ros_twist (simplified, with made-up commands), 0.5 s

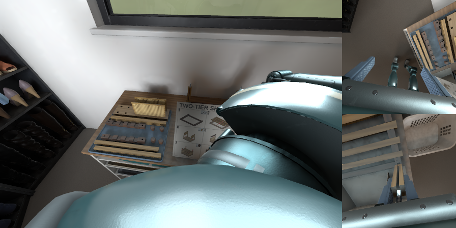R 106 -647 170, -1 0 -100, -76 -65 0, 24. L 526 169 436, 0 0 -100, 0 -100 0, 110. Base. Head -42 47. Camera 89 -53 613, 51 -46 -73, -67 -74 0

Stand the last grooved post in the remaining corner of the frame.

right_twist: {linear: {x: 0.002, y: 0.000, z: -0.043}, angular: {x: 0.00, y: 0.00, z: -0.02}}
right_gripper: {position: 0.000}
left_twist: {linear: {x: 0.000, y: 0.000, z: 0.000}, angular: {x: 0.00, y: 0.00, z: 0.00}}
left_gripper: {position: 0.110}
cmd_vel: {linear: {x: 0.000, y: 0.000}, angular: {z: 0.000}}
head: {pan: 0.00, tilt: 0.00}
